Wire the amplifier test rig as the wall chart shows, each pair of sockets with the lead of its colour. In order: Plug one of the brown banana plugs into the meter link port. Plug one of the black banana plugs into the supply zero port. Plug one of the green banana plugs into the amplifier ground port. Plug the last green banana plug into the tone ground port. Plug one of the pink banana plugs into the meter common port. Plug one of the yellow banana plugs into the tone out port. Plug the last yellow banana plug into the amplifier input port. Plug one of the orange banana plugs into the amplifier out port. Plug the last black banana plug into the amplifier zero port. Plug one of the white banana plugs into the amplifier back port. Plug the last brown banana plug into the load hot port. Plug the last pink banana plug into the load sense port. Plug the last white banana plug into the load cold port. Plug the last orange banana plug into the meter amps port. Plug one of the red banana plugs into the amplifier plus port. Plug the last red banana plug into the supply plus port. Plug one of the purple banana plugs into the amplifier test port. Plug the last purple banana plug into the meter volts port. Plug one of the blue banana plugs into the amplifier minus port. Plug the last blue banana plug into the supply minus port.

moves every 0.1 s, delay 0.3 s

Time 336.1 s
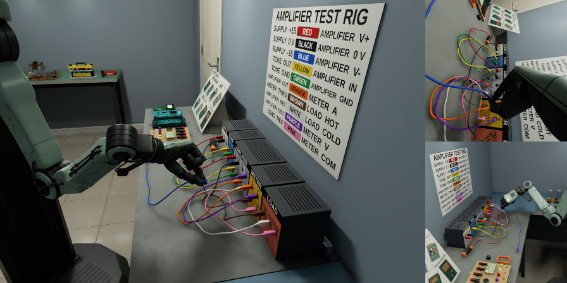C526 R491611413568573492525488596000t517543648i522567650m508554575r486552568e381616416

R525506535501483499500
R525510531501486499500
R521514522500491499500
R517517512500495499500
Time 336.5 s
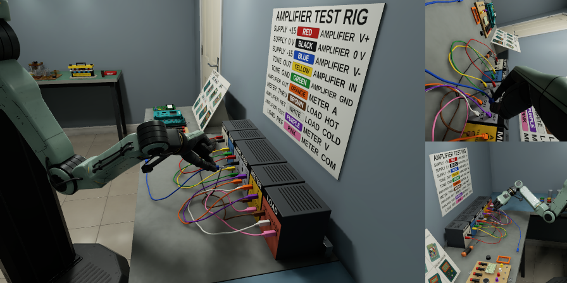C526 R501610430569572511497488599000t517543648i522567650m508554575r486552568e393612416

R514519506
R512518503
R506511501
Rt504516495i503484494
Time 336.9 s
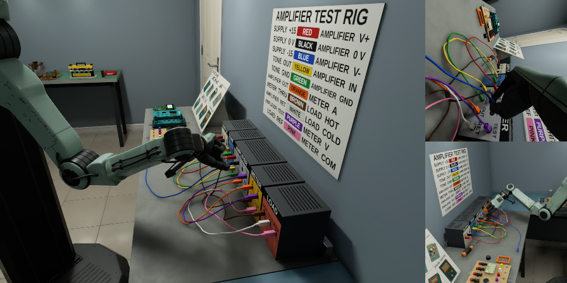C526 R509616439567571519485488598000t517543648i522567650m508554575r486552568e401607417

R499500499t504514496i503486495
R500500499t503508498i501492497m500501500r500500499
hold
hold
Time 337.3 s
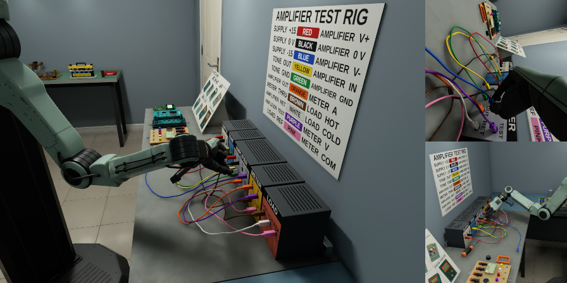C526 R512621440567571520484487598000t517543648i522567650m508554575r486552568e402607417

hold
R505499502
R511499503
R512499503
